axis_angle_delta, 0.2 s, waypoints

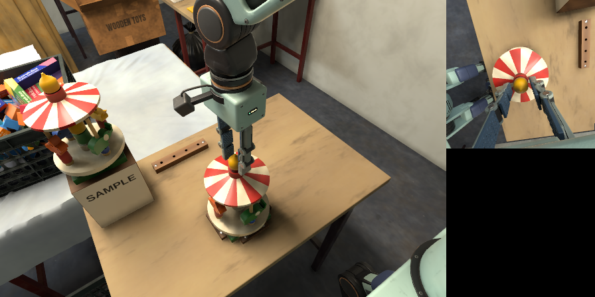R 408 146 229, 0 0 -100, 100 10 0, 40. Base. Camera 105 330 656, 59 -31 -75, -53 -85 -7

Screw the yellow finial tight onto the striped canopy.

position: 0.0 0.0 0.0; rotation: 0.00 0.00 1.00 25.4
